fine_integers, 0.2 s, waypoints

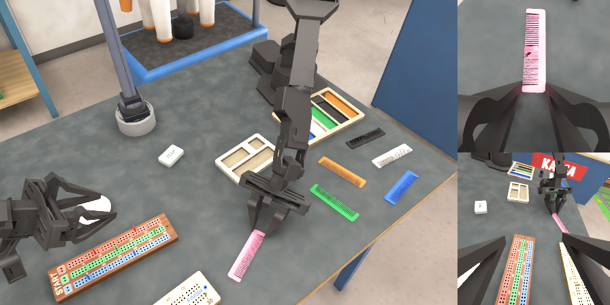R 359 -143 178, -3 83 -56, 94 22 27, 66. L 441 134 12, 29 -45 -85, -85 -53 0, 27. Camera 747 -105 691, -59 31 -75, 46 89 1
35901,-14306,17751,-13378,-19480,-10120,6600,44053,13434,1178,24360,-13522,7066,2679

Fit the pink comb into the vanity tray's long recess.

35895,-14296,17746,-13377,-19480,-10120,6600,43971,13552,1198,24416,-13513,6995,2273
